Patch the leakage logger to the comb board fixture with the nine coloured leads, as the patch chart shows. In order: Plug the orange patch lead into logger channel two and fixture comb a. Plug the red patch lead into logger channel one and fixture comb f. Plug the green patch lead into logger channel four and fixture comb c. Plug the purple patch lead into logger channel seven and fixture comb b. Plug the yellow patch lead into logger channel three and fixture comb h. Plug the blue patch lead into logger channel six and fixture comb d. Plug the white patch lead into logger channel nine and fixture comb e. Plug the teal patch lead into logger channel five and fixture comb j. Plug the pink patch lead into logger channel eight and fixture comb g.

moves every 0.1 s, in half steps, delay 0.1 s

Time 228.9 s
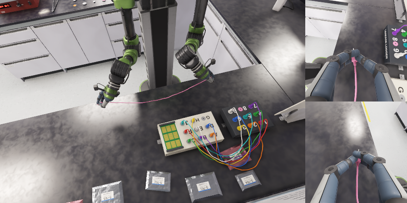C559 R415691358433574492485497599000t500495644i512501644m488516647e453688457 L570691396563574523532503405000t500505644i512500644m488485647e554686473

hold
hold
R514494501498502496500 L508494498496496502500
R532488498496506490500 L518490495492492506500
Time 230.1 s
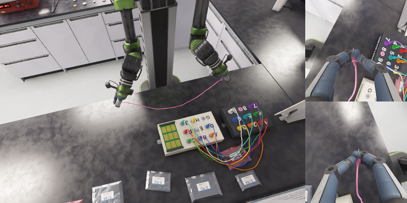C559 R443684354455589495502506600000t500495644i512501644m488516647e457686443 L584684388544588517556488418000t500505644i512500644m488485647e557684465

R625462480490524459500t500511495 L570462469467466522500
R625462480490522459500m500482492 L570462469467466522500
R625464480490522461500 L570462469467466520500
R625464482490522461500 L570464469467464520500
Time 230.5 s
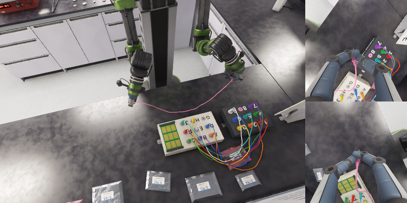C559 R463678350476597495517510598000t500495644i512500644m488515647e462683433 L595678383530595507572482433000t500505644i512500644m488485647e562682458

R625464482490522461500 L567464471467464520500
R625464482490522459500 L567464471465466522500
R625464480490522459500 L567464471465466522500
R625464480490522459500 L568464469465466522500
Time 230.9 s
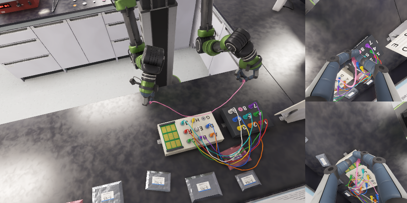C559 R484673347496600491531510594000t500495644i512500644m488515647e469679426 L606673377519598494586481452000t500505644i512500644m488485647e568679452

R625464480490524459500 L568464469467466522500
R625464480490524459500 L566464469467466522500
R625468478492522462500 L564468465469466521500
R624474472494520466500 L556474459473470519500
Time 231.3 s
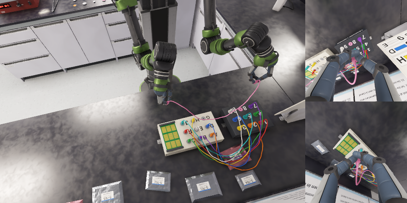C559 R508667343519597484547505588000t500495644i512500644m488515647e478675420 L618667371508597476596486475000t500505644i512500644m488485647e577675446

R620488456499514476500 L539486438483476515500m500520491
R617500438505510484500 L520500417495484512500
R616514422510506492500 L503514396506492508500
R614524411514502499500t500515493i500491496m500479491 L490522381512496505500
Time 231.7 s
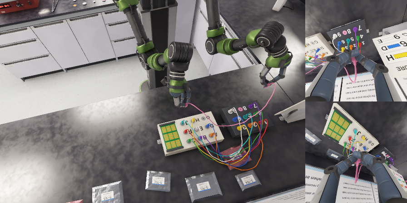C559 R528665336530594483554499584000t500495644i512500644m488515647e486668414 L624665361503595469599493489000t500505644i512500644m488485647e581669438

R611530405516500501500t500518491i500489494m500477489 L484528375516498503500t500487494i500508496m500522490
R611530405516500503500t500521488i500487492m500474487 L482528375516500503500t500483491i500510494m500524488
R607530409516500503500t500523485i500485490m500472485 L482528381516500503500t500480489i500513493m500527486
R602532417514500503500t500527482i500482488m500468482 L479530391514500503500t500476485i500516490m500530483
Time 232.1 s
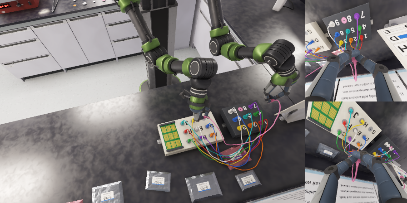C559 R544669323529595490555492583000t500495644i512499644m488515647e494657405 L623669343501597476599496489000t500505644i512500644m488485647e581661428

R581540448 L478538425t500474483i500517489m500533482
R557550487498500500500t500526483 L476550467498500500500
R522564539484500497500 L473564527484500497500
R496574584472500495500t500524485i500485491m500469483 L470574577472502493500t500479488i500513493m500530484
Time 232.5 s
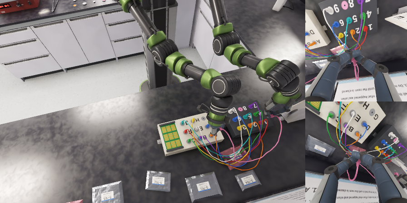C559 R559676312527596496555488583000t500496644i512498643m488515647e503641397 L621675328500598483599498489000t500504643i512502642m488485647e581651419

R476580615464500492500t500519489i500489493m500473486 L468580613464502492500t500485492i500508495m500526487
R470580629460500490500t500513493i500493496m500477489 L468580627460500490500t500490496i500504498m500521490
R468578629460500490500t500514493 L468580629460500490500t500487494i500507496m500524489
R468576621460500490500t500518491i500490495m500475488 L470578621460500490500t500483491i500510494m500526487
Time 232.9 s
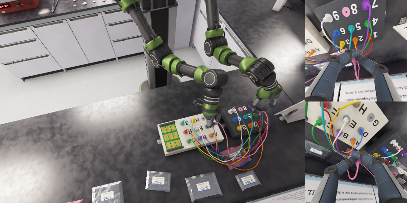C559 R558689329532592477555502584000t500495644i512498643m488515647e493669421 L615689344504593463599492490000t500505644i512501643m488485647e573676447

R473568597468500492500t500521488i500487493m500473486 L475570599468500492500t500482490
R481560571476500493500t500524485i500485491m500470484 L480558573476500495500t500488494i500505497m500521490
R488544539 L488542541486500497500t500491496i500503498m500519491
R495532518494500498500t500518490i500490494m500474487 L495530520
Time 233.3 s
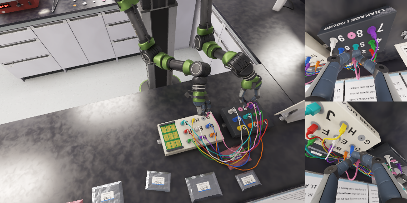C559 R554699343535586463555513582000t500495644i512498643m488515647e483679435 L612699358508586449599486492000t500505644i512502643m488486647e568685466

R498516506t500512495i500495497m500479490 L498518506
R498508502t500509496i500497498m500481491
hold
Rm500482492
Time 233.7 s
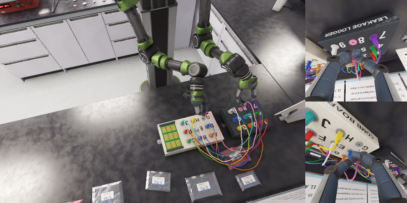C559 R553703345536585461555514582000t500495645i512498643m488515647e481681438 L611704360508584446599485492000t500506645i512501643m488486647e566686471

hold
hold
hold
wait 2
R496498502
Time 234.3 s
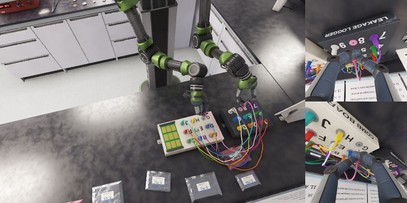C559 R553703345536585461555514582000t500494645i512499643m488514647e481681438 L611704360508584446599485492000t500506645i512501643m488486647e566686471

L496498502
R494498502
L496498500
hold
hold
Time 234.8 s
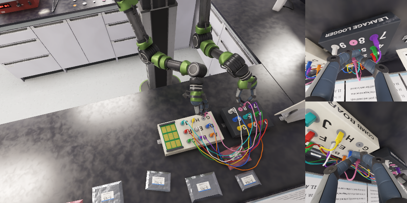C559 R553703345536585461555514582000t500494645i512499643m488514647e481681438 L611704360508584446599485492000t500506645i512501643m488486647e566686471

hold
R500502502498500502500 L498502502
R500508502498500504500 L498506504502500496500
R502514502496500508500 L498512504504500494500
R502516502496500510500 L498518504506500492500
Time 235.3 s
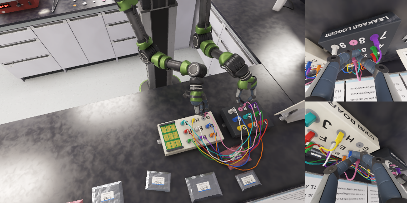C559 R553704345535585460555515582000t500494645i512499643m488514647e481681438 L611704360509584447599485492000t500506645i512501643m488486647e566686471

R504518502496498510500 L498520502504500492500
R502518502 L500520502
R500518502498500504500 L500518502
R498516502 L500514502
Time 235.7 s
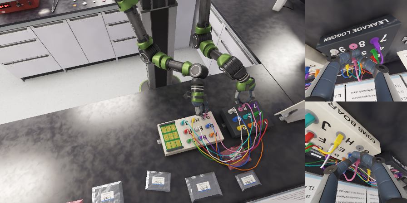C559 R553707345531585459554520582000t500494645i512499643m488514647e482681439 L611707361512585449598481492000t500506645i512501643m488486647e566686471

R498512502 L498510502
R498508502500500500500 L498508502
R498506500
Rt500515493i500493496m500479491 Lt500488494i500505497m500520491
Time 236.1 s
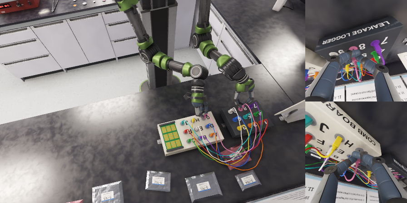C559 R553709345531585458554521581000t500494645i512499643m488514647e481681439 L611709361512585449598481492000t500506645i512501643m488486647e565686472

Rt500518491i500490495m500477489 Lt500484492i500508496m500522489
Rt500521488i500488493m500475487 Lt500481490i500510494m500525487
Rt500524486i500486492m500472486 Lt500479488i500512493m500527486
Rt500526483i500485490m500470484 Lt500476485i500514491m500530484
